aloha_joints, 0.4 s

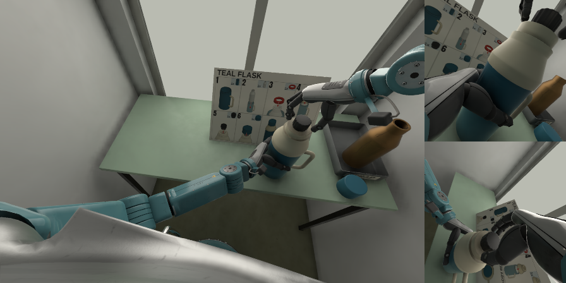R joints 113 47 -114 105 103 -39 -9, 498 -142 285, 0 0 -100, 49 87 0, 54, tips 15 12 124, 24 81 125, 7 81 125. L joints 23 0 -53 74 -41 -14 135, 486 -149 110, 22 -93 -31, -97 -23 0, 96, tips 16 -2 126, 22 -117 114, 5 -115 122. Torso joints 318. Camera 133 18 642, 55 14 -83, 25 -97 0
[0.395, 0.005, -0.919, 1.297, -0.722, -0.246, 2.358, 1.00, 0.016, -0.002, 0.126, 0.022, -0.117, 0.114, 0.005, -0.115, 0.122, 1.967, 0.822, -1.998, 1.831, 1.802, -0.674, -0.166, 0.56, 0.015, 0.012, 0.124, 0.024, 0.081, 0.125, 0.007, 0.081, 0.125, 0.318]

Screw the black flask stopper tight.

[0.395, 0.004, -0.920, 1.289, -0.720, -0.247, 2.359, 0.88, 0.014, -0.048, 0.122, 0.022, -0.105, 0.119, 0.003, -0.082, 0.125, 1.685, 0.689, -1.626, 1.442, 2.158, -1.209, -1.158, 0.56, 0.015, 0.012, 0.124, 0.024, 0.082, 0.125, 0.007, 0.082, 0.125, 0.318]
